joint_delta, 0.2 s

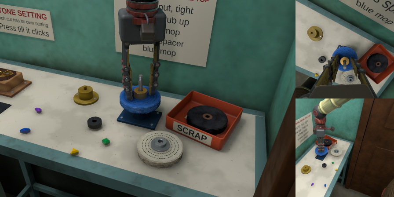R joints -5 37 22 71 1 50 -43, 731 63 91, 1 1 -100, 73 -68 0, 43. Torso joints 263. Camera 292 -268 424, 68 48 -55, 59 -81 3

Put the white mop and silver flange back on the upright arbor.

R500499500501500500500500
